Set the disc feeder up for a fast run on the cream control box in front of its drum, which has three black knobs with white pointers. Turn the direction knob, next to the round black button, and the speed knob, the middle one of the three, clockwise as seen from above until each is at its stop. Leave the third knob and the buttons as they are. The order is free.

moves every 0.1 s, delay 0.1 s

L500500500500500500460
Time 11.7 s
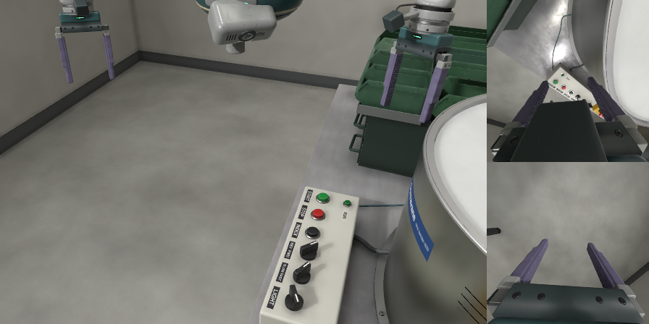C535 R410597467502598481406496467080e393547531 L572590416492599486549492413080e604534473

L497501497499500500460
L493503493497501500460
L484508485494502500500
L475512477491503500460
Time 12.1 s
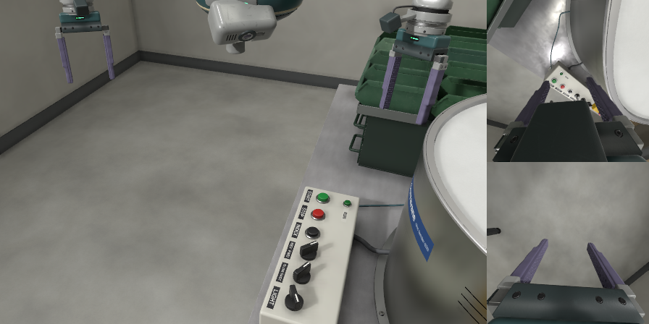C535 R410597467502598481406496467080e393547531 L569591413492598482548488413066e603535471

L467516470489503499460
L463518467487503499468
L461520465486504499500
L461521465486504499500
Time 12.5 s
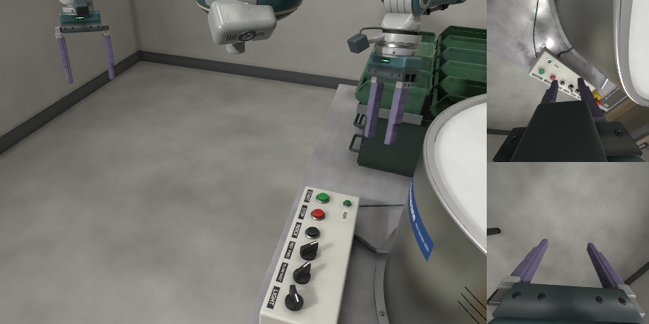C535 R410597467502598481406496467080e393547531 L555599400492594466544473414030e598544460

L462523465486503499500
L463525466485503499500
L467526468486503498500
L471526470486503498500
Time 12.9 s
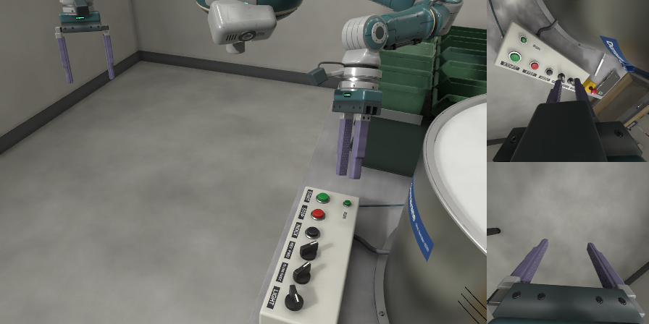C535 R410597467502598481406496467080e393547531 L539609386492586449539456419025e588556451

L478521476488503498500
L487516484492502499500
L494509491496501499500
hold
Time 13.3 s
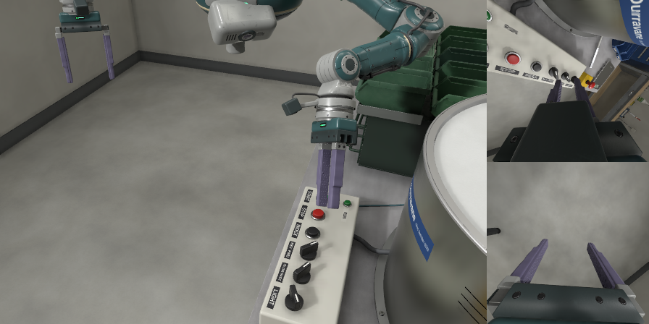C535 R410597467502598481406496467080e393547531 L533616378492579440536446424025e582563448

L500500500499500500500
L501500500
hold
hold
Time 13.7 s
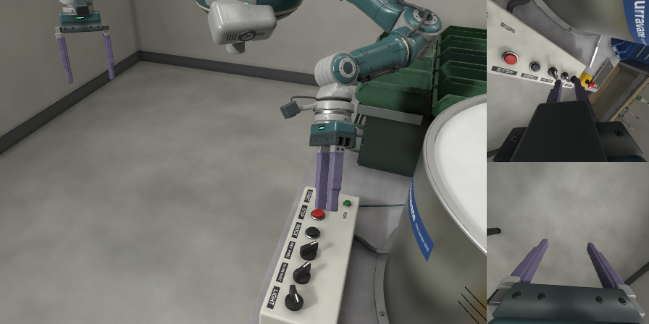C535 R410597467502598481406496467080e393547531 L533616378492579439536445424025e582563448

L498505501
L495512501
L492521500500501501500
L492528497
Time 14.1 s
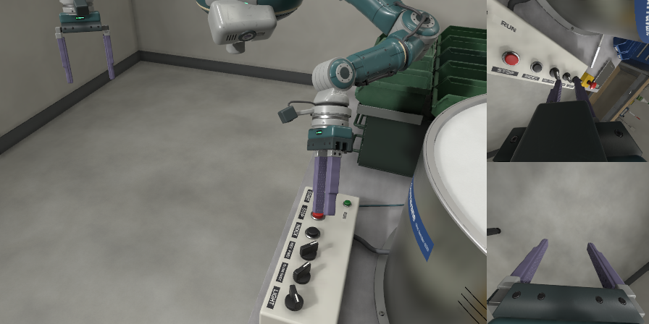C535 R410597467502598481406496467080e393547531 L531621378491579439536445424025e580565448

L494530495500501501500
L495526494500500501492
L498520494
L499514496500500500500
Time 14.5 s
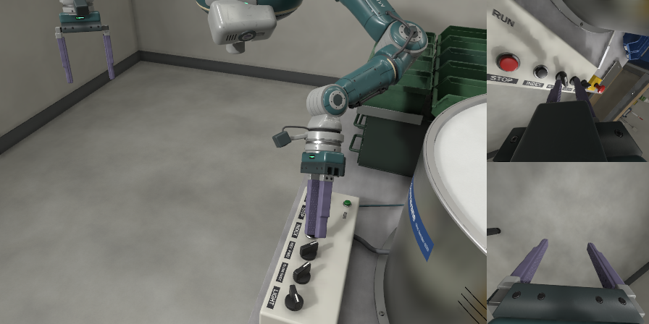C535 R410597467502598481406496467080e393547531 L529632376490579439536446424025e575570448

L500507498
hold
hold
L500500500
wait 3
L500500499500505496500
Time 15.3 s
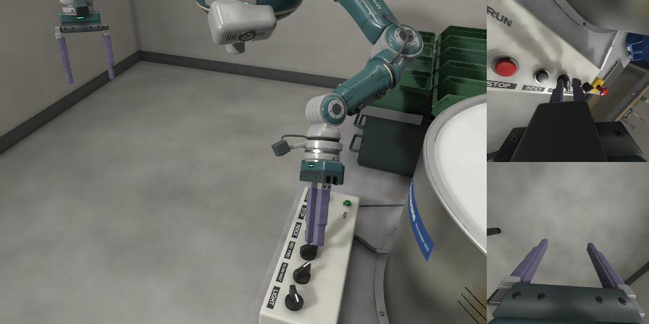C535 R410597467502598481406496467080e393547531 L529634375490579439536446424017e574571447

L501501498500513490500
L501501497499520485500
L503501496498526481500
L504500494497529478500
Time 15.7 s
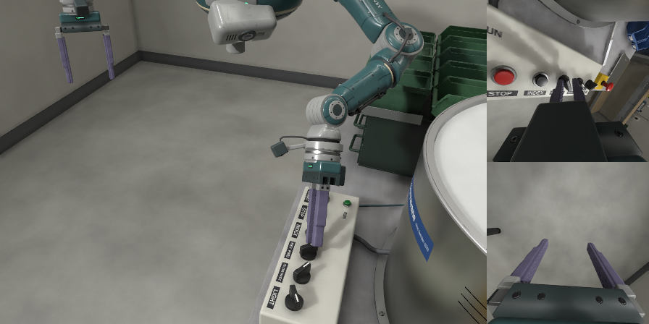C535 R410597467502598481406496467080e393547531 L529634375490580441516442420017e574569446

L503500494496533475500
L500500495495537473500e497488491
L498500495494539471500
L498499495493540470500
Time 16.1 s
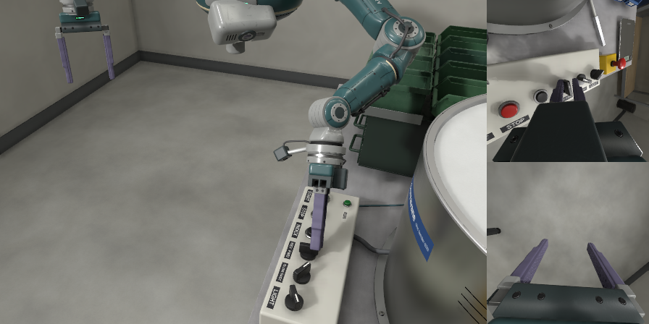C535 R410597467502598481406496467080e393547531 L530634372490580441451444433017e573564443

L496500496493538471500
L495501497494536473500
L495502498495528479500
L496501499496519486500
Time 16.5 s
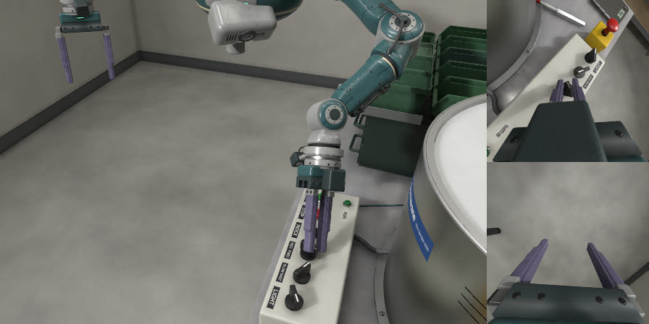C535 R410597467502598481406496467080e393547531 L528634371490578439408470476017e571562441

L498501500498509493500
hold
hold
L500495500500500500508
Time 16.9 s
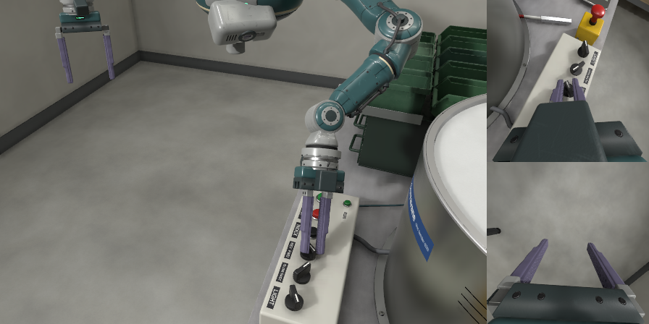C535 R410597467502598481406496467080e393547531 L528635371490578438403478488017e571562440

L500489500500499501500
L500482498501493506500
L499480497502485512500
L498485495503475520500
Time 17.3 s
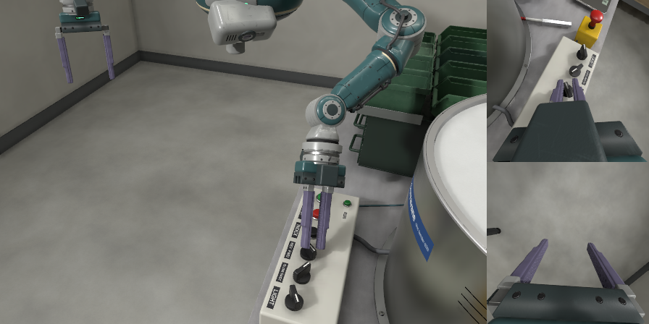C535 R410597467502598481406496467080e393547531 L527629370489578438406473482022e573559440

L497492494505466527500
L496497493505462531500
L497498493505461532500
L497499493505460533500
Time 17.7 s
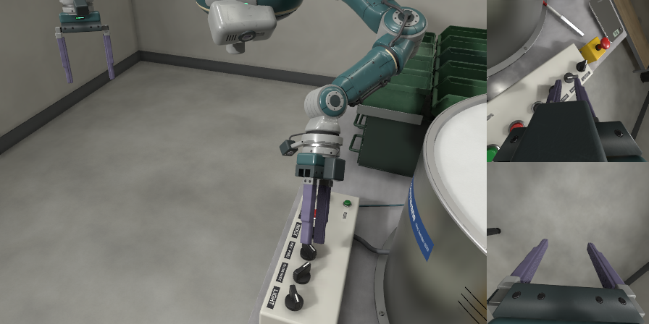C535 R410597467502598481406496467080e393547531 L526626368489577438441444441025e571563441

L497499493505460533500
L497500493505461532500
L497501493505461532500
L497504493505463531500
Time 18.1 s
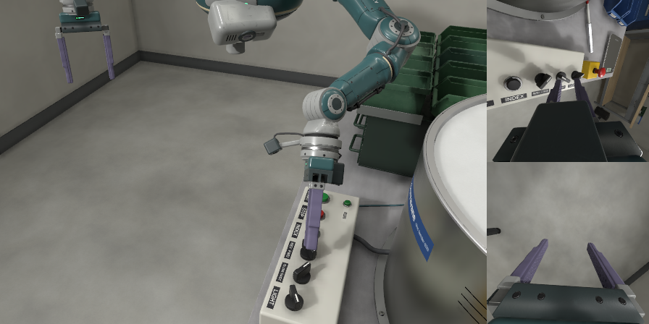C535 R410597467502598481406496467080e393547531 L525626365489577437511438422025e568567442

L497509494505467528500
L498514497503480517500
L499517499501492506491
L500514500
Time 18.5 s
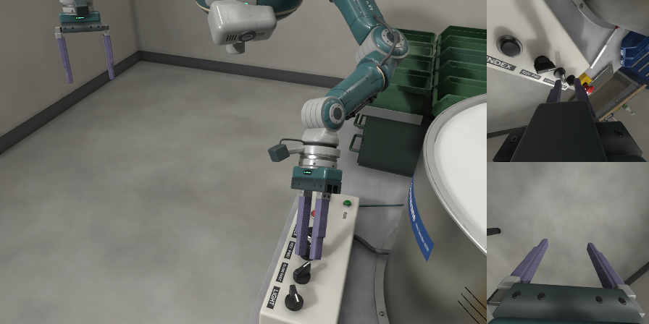C535 R410597467502598481406496467080e393547531 L524630363488577437557454432025e564572443

L500509500
hold
hold
L500500500
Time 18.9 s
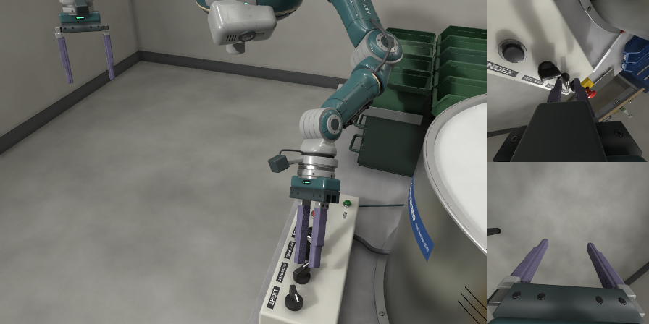C535 R410597467502598481406496467080e393547531 L524633363488577437558454433016e563572443

hold
hold
hold
L500500500499504497500
L500501499499510492500
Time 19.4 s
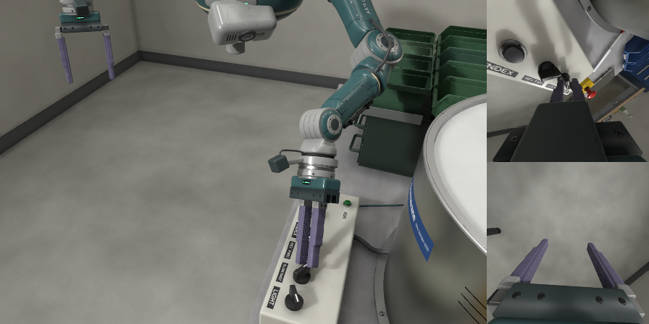C535 R410597467502598481406496467080e393547531 L524634363488577437556453432016e564572443

L501501498499519484500
L502501497499528477500
L504501495498532475500
L505500494497531476500
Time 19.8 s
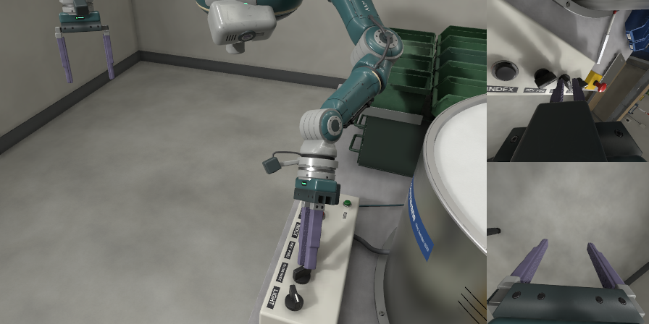C535 R410597467502598481406496467080e393547531 L525634362489579440514441420016e562569441

L504500495497529477500
L502500495496531476500
L500499495495534475500
L498499495494536473500
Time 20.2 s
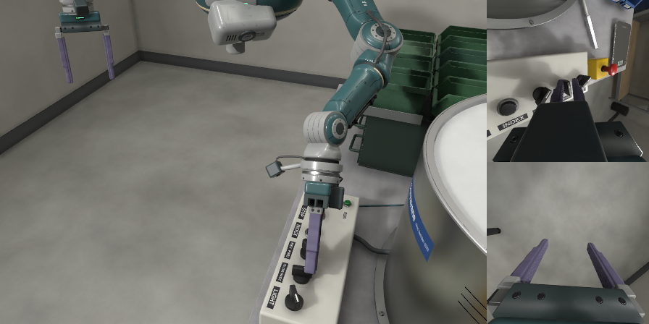C535 R410597467502598481406496467080e393547531 L526634360489580440459442430016e561566439

L497500496493536473500
L496500495493536473500
L495501496492535473500
L494502498492533474500
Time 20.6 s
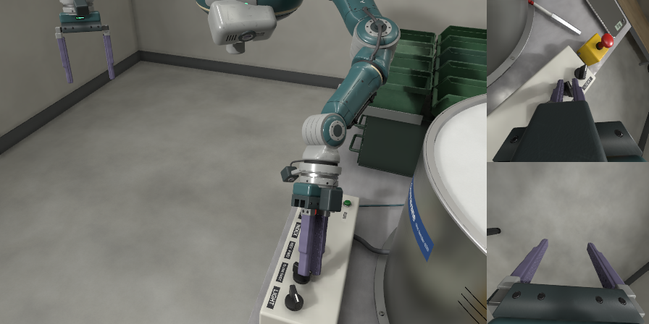C535 R410597467502598481406496467080e393547531 L524634358489578438412463469016e559564437

L494502499493530476500
L495502499495523482500
L496502500497515488500
L498501500498508494500
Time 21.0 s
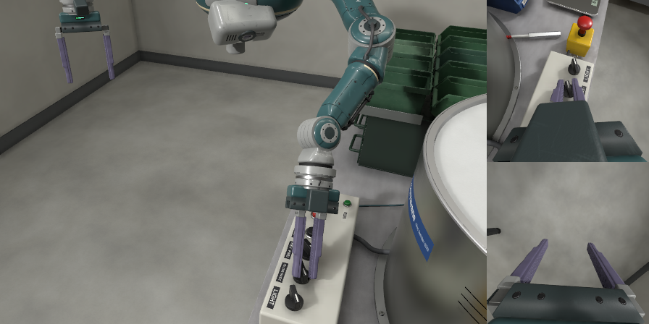C535 R410597467502598481406496467080e393547531 L522635358488576436401486502016e557563437

hold
hold
L500493501500500500509
L500483502
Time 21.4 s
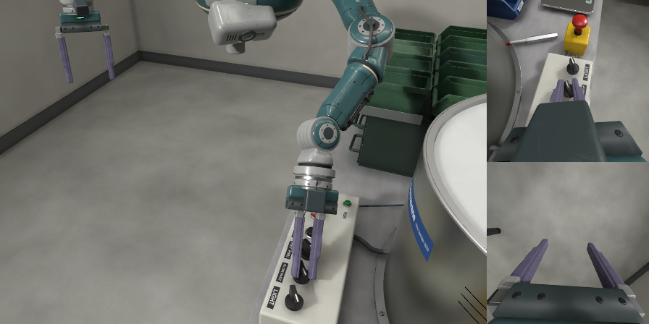C535 R410597467502598481406496467080e393547531 L522634358488576436401490507016e558563436

L501469504
L502458508501499500540e522474498
L503453514501499500540
L504455519502500500540
